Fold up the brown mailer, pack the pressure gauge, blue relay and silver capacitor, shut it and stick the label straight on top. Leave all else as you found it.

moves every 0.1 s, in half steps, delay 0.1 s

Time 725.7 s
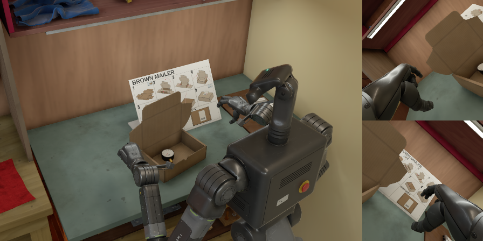C536 R558767638467582546451443566075t515502625i524591625m507592626r490540566l478539560e643790576 L458768559468578554531562428049t515497625i515409625m507456574r490460565l479461559e497788453

R627500521475572532500
R626500519475572532500
R619502522474572533500
R614502521474572533500e450510494
R609500518474572533500e468500521
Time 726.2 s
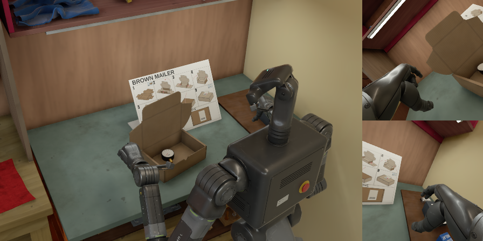C536 R590766643472583548515454588075t515502625i524591625m507592626r490540566l478539560e636796560 L458768559468578554531562428049t515497625i515409625m507456574r490460565l479461559e497788453

R606498513475572532500e468496539
R602502515474572533500e455494547
R595510515474570533500
R583526514475566532500
R567544513477558526500
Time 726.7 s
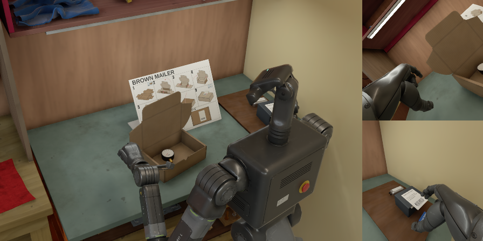C536 R617766647476585547573484566075t515502625i524591625m507592626r490540566l478539560e627796568 L458768559468578554531562428049t515497625i515409625m507456574r490460565l479461559e497788453

R539566507484536516500
R515576503
R502554501
R499522502500500500500
hold
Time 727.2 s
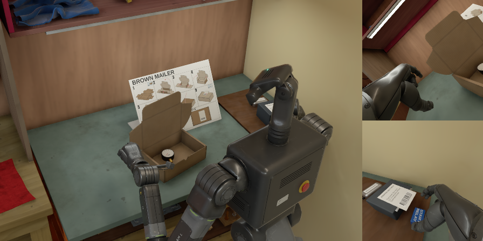C536 R627780648478587545589500545075t515502625i524591625m507592626r490540566l478539560e621798563 L458768559468578554531562428049t515497625i515409625m507456574r490460565l479461559e497788453

hold
hold
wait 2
R496500502
hold
hold
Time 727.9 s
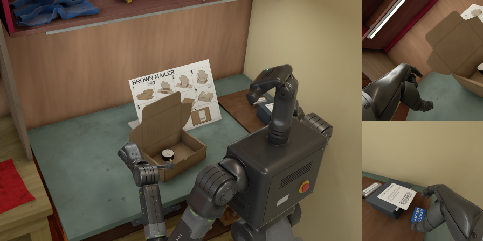C536 R627780648478587545589500545075t515502625i524591625m507592626r490540566l478539560e621798563 L458768559468578554531562428049t515497625i515409625m507456574r490460565l479461559e497788453

hold
R498518499500496500500e515504481
R498538499500494500500e537506465
R500556500500492500500e562504453
R500558503500492500500e573498456
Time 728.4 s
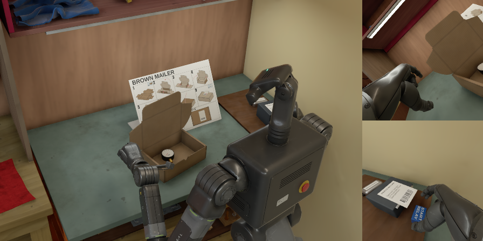C536 R626784648477587544589500546075t515502625i524591625m507592626r490540566l478539560e624798559 L458768559468578554531562428049t515497625i515409625m507456574r490460565l479461559e497788453

R499558502e571494462
R499550502e557492471
R497532500e533496481
hold
hold
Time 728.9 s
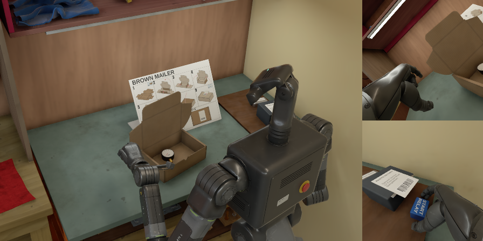C536 R626797648475587543587500550075t515502625i524591625m507592626r490540566l478539560e638797551 L458768559468578554531562428049t515497625i515409625m507456574r490460565l479461559e497788453

Rt500502500i500497500m500498500
Rt500505500i500495500m500495500
Ri500495500
Rt500504500i500495500m500495500
Rt500504500i500495500m500495500
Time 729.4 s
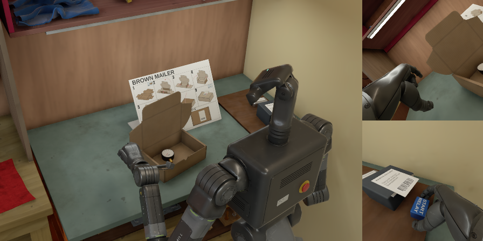C536 R626797648475587543587500550066t515506625i524587625m507588626r490540566l478539560e638797551 L458768559468578554531562428049t515497625i515409625m507456574r490460565l479461559e497788453

Rt500504500i500495500m500495500
Rt500504500i500495500m500495500
Rt500504500i500495500m500495500
Rt500504500i500495500m500494500
Rt500504500i500495500m500494500
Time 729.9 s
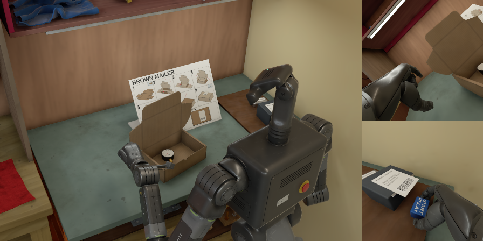C536 R626797648475587543587500550053t515512625i524579625m506580626r490540566l478539560e638797551 L458768559468578554531562428049t515497625i515409625m507456574r490460565l479461559e497788453

Rt500504500i500495500m500494500
Rt500504500i500495500m500494500
Ri499498500m500498499
Rt500514498i499496499m500495498r500501498l501501498
Rt501522496i499492498m499492496r500500497
Rt501523496i499491498m499490497l501500497
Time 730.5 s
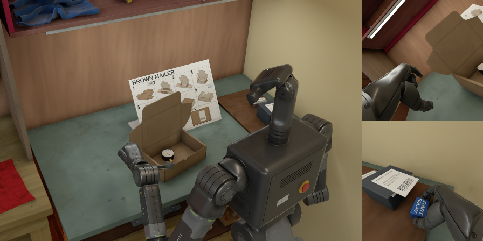C536 R626797648475587543587500550046t515514624i524575625m507575625r490541565l479539559e638797551 L458768559468578554531562428049t515497625i515409625m507456574r490460565l479461559e497788453

Rt502523496i499488498m500488497r500500497l500500497
Rr500500497
Rm500488497r500500497l500500498
Rr500500497l501501498
hold
Rr500501497l500501498
R499492502
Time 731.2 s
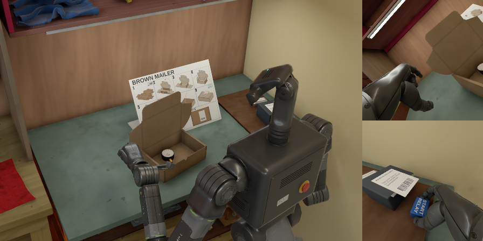C536 R626797648475587543587500550044t515515624i524574625m507574625r490540559l479540554e638797551 L458768559468578554531562428049t515497625i515409625m507456574r490460565l479461559e497788453

R499482502
R500458503r500501499l500501498
R499430502
R497408500e498490572
R491400499r499501499e496484585
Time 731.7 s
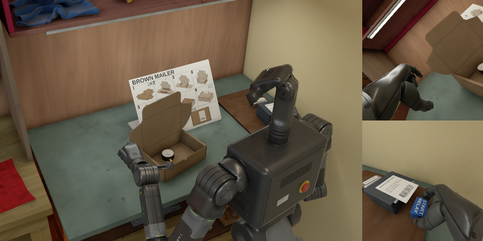C536 R626787648475587544587500549044t515515624i524574625m507574625r490542557l478542551e638797556 L458768559468578554531562428049t515497625i515409625m507456574r490460565l479461559e497788453

R474410499500494500500e489480585
R445426495500482500500e480482574
R417450493500468500500e475486553
R398474489500458500500e475494529
R388494490500452500500e474498513
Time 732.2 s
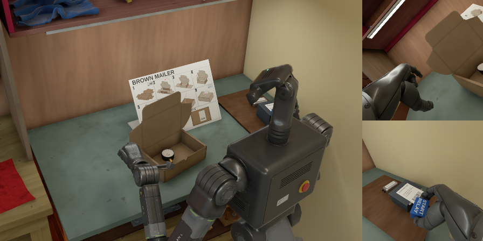C536 R614769647469587540579500562044t515515624i524574625m507574625r490542556l478542551e634793574 L458768559468578554531562428049t515497625i515409625m507456574r490460565l479461559e497788453

R382500488500450500500e470500508
R376500489499450502500e465500512
R369502489499450502500
R364502488500450500500
R360500488500450500500
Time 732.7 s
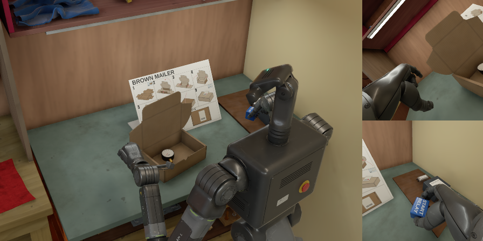C536 R583770643456587523547500588044t515515624i524574625m507574625r490542556l478542551e626792578 L458768559468578554531562428049t515497625i515409625m507456574r490460565l479461559e497788453

R358500484499448502500
R357502478500450503500
R361502461500450503500e456488518
R370500441502450501500e477484526
R382500425500450500500e477488518
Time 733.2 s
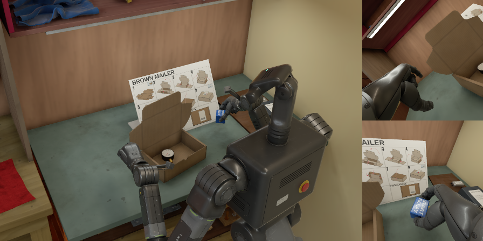C536 R548770636451587503505500600044t515515624i524574625m507574625r490542556l478542551e613790583 L458768559468578554531562428049t515497625i515409625m507456574r490460565l479461559e497788453

R390500413499450502500e481486521
R393502408499450502500e473486518
R399502410499450502500e478480528
R401500411499450502500e468478524
R403500415499450502500e468470531
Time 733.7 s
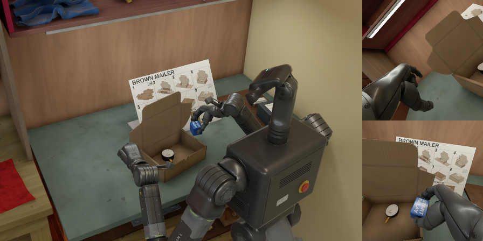C536 R521771614454587482463500593044t515515624i524574625m507574625r490542556l478542551e607786588 L458768559468578554531562428049t515497625i515409625m507456574r490460565l479461559e497788453

R405500416499452502500e461468529
R411500421499456502500e460462536
R416504424499466502500e461456539
R421510428499482502500e460454536
R435530440e473464525
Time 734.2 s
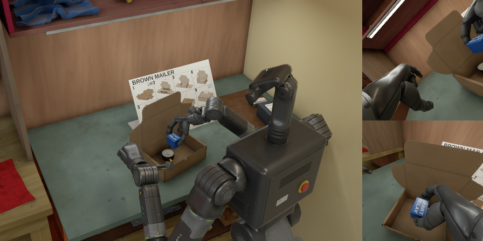C536 R498772593464587467433500574044t515515624i524574625m507574625r490542556l478542551e598777597 L458768559469578554531562428049t515497625i515409625m507456574r490460565l479461559e497788453

R453558455e488492504
R476580476e509518484
R492590490e522532476
R500584500
R503572502
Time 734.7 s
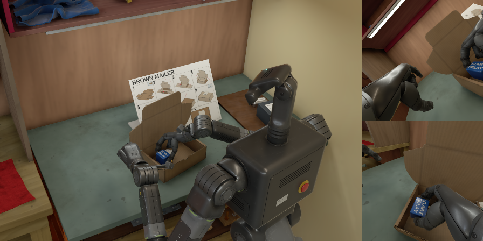C536 R489789585463587467432500574044t515515624i524574625m507574625r490542556l478542551e596776597 L458768559468578554531562428049t515497625i515409625m507456574r490460565l479461559e497788453

R502552501
R500532500
R502516501
R502506501
hold
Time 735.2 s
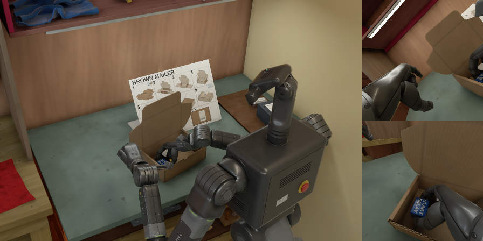C536 R489799585463587467432500574044t515515624i524574625m507574625r490542556l478542551e599780594 L458768559469578554531562428049t515497625i515409625m507456574r490460565l479461559e497788453

hold
hold
hold
R504498501
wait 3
Rt501512499i500494499m500494499
Rt500501500i500499500m500499500
Rt500499500i500501500m500501500
Rt500499500i500502500m500502500
Rt500499500i500502500m500502500
Rt500498500i500503500m500503500
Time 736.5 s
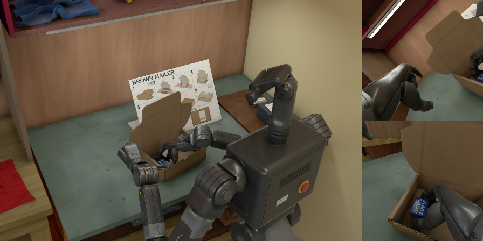C536 R490799585463587467432500574049t516512625i524577625m507577626r490542556l478542551e600780594 L458768559469578554531562428049t515497625i515409625m507456574r490460565l479461559e497788453

Rt500493500i500508500m500508500r500500503l500499503
Rt500495500r500499504
Rt500498500r501497504l501498506
Rr500499505l500499504
R503486500l500500503
R503462500r500501503l500500502
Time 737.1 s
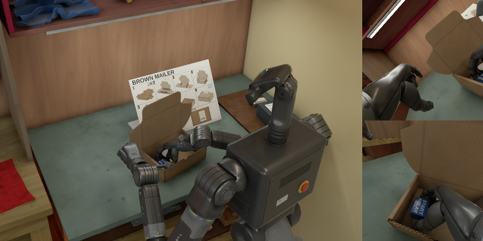C536 R490799585463587467432500574061t516508625i524584625m507584626r490540561l478540556e600780594 L458768559469578554531562428049t515497625i515409625m507456574r490460565l479461559e497788453

R502436501r500500502
R502420501r500500502
R505412503t500495500i499506500m500506500l501500501e474466526
R512406511r500500502e478462531
R529416528i500504500e496464537
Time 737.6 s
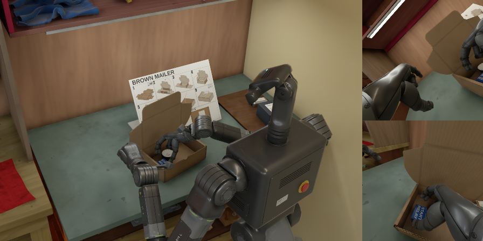C536 R490784585463587467433499574063t515507625i524586625m507586626r490541565l478540558e596776597 L458768559469578554531562428049t515497625i515409625m507456574r490460565l479461559e497788453

R550434547l500499501
R569458563501502496500
R579474572503506492500
R585486577505508489500
R589492582508510489500
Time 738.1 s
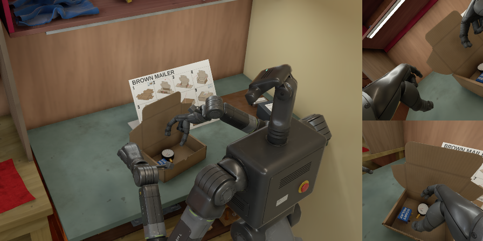C536 R502770597464588468434500575072t515503625i524590625m507590626r490540566l479539560e603769606 L458768559469578554531562428049t515497625i515409625m507456574r490460565l479461559e497788453

R594494585508510489500
R597494588505508489500
R600494591505508489500e594468522
R603492597507508490500e597462519
R607492602508510489500e598460513
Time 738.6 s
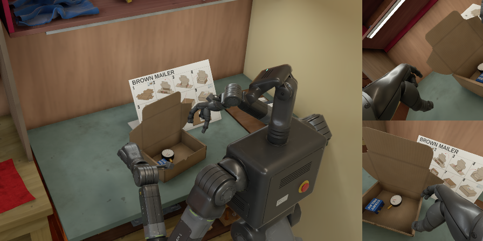C536 R526769618471592476440502580072t515503625i524590625m507590626r490540566l479539560e623764613 L458768559469578554531562428049t515497625i515409625m507456574r490460565l479461559e497788453

R609494606506510487500
R605494608505510489500
R605496612507510490500
R602496615508508489500
R598494618508508489500
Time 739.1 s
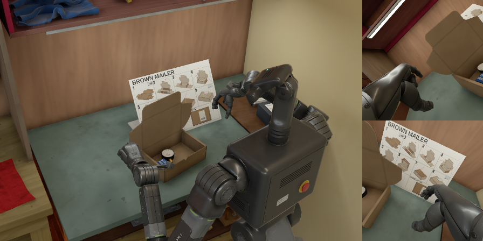C536 R553768644478596483447503585072t515503625i524590625m507590626r490540566l479539560e646754614 L458768559468578554531562428049t515497625i515409625m507456574r490460565l479461559e497788453

R596496618508510489500
R591496615508510489500
R589496611508510489500
R587494610508510489500
R583496604508510489500
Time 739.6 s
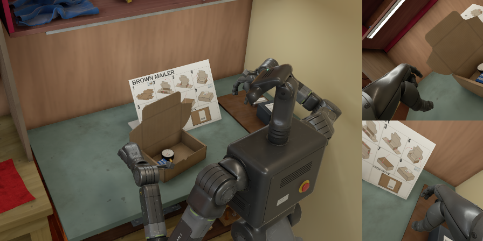C536 R577767673486599490454502589072t515503625i524590625m507590626r490540566l479539560e655746613 L458768559468578554531562428049t515497625i515409625m507456574r490460565l479461559e497788453

R579496599508510489500
R574498593508510489500
R570500588508510489500
R565510585508508489500
R558526577507508490500
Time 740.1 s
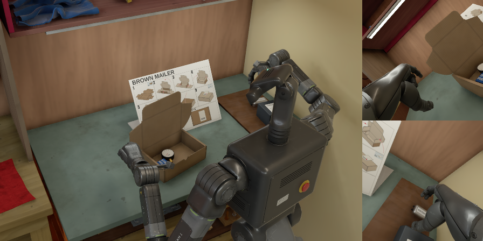C536 R598767698495600496461501592072t515503625i524590625m507590626r490540566l479539560e652742616 L458768559468578554531562428049t515497625i515409625m507456574r490460565l479461559e497788453

R545550558506506492500
R523574530
R506572509
R498542499
hold
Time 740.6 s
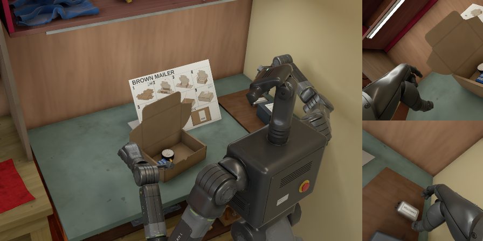C536 R608780711500600499465500594072t515503625i524590625m507590626r490540566l479539560e647744618 L458768560468578554531562428049t515497625i515409625m507456574r490460565l479461559e497788453

hold
R498496499
hold
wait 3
R498496496
R496496495
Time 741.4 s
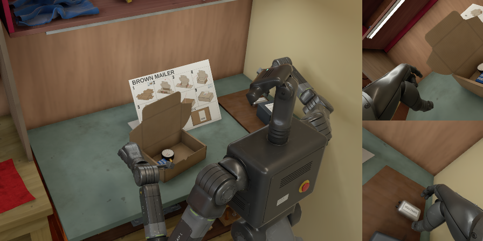C536 R608781711500600500465500594072t515503625i524590625m507590626r490540566l479539560e647745617 L458768559468578554531562428049t515497625i515409625m507456574r490460565l479461559e497788453

hold
R497496498
hold
hold
R497516498
R496536499
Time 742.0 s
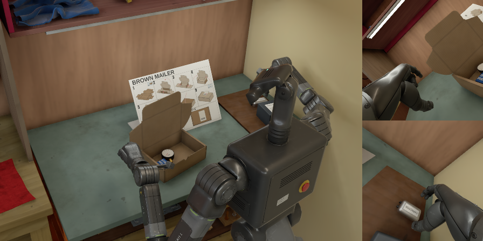C536 R607781710500600500465500594072t515503625i524590625m507590626r490540566l479539560e648745617 L458768559468578554531562428049t515497625i515409625m507456574r490460565l479461559e497788453

R497554498
R498558499
R498556499
R497548498
R498528499
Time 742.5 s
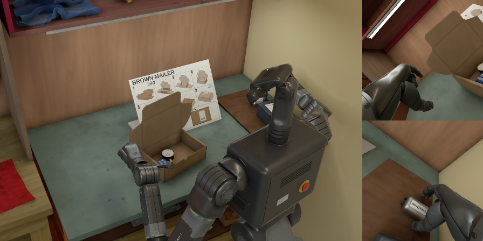C536 R607795710500600500465500594072t515503625i524590625m507590626r490540566l479539560e646749616 L458768559468578554531562428049t515497625i515409625m507456574r490460565l479461559e497788453

hold
hold
Rt500502500i500497500m500497500
Rt500504500i500495500m500495500
hold
Rt499504500i500495500m500495500
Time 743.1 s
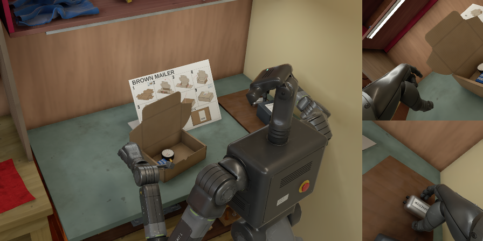C536 R607797710500600500465500594068t516505625i524587625m507588626r490540566l479539560e645751616 L458768559468578554531562428049t515497625i515409625m507456574r490460565l479461559e497788453

Rt499504500i500495500m500495500
Ri500495500m500495500
Rt500503500i500495500m500495500
Rt500504500i500495500m500494500
Ri500495500m500494500
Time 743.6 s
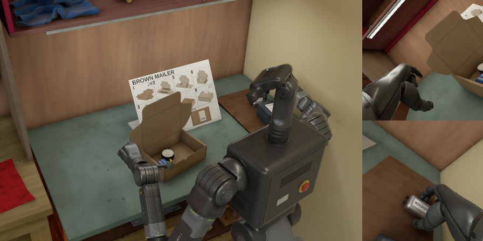C536 R607797710500600500465500594055t515510625i524580625m507580626r490540566l479539560e645751616 L458768559468578554531562428049t515497625i515409625m507456574r490460565l479461559e497788453

Rt500504500i500495500m500494500
Rt500504500i500495500m500494500
Rt500504500i500495500m500494500
Rt500500499i500495500m500499500
Rt500506499i499498499m500497498r500500499
